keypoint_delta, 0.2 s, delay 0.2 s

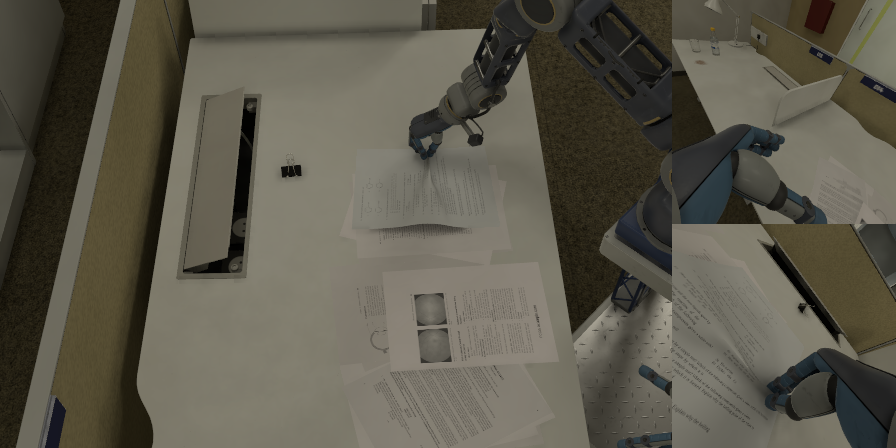R 110 1399 1174, 0 100 0, -100 0 8, 0, tips 12 31 105, 19 40 105, 5 43 106, -9 36 47. L 333 1082 462, -69 53 49, 34 -35 87, 81, tips 13 10 103, 18 -89 104, 3 -89 105, -11 -90 102. Camera 2193, -4 81 58, 100 5 0

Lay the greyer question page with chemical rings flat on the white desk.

R500441500500501500500501500t502514496i498495498m499494497r500500500 L500500500500500500500500500
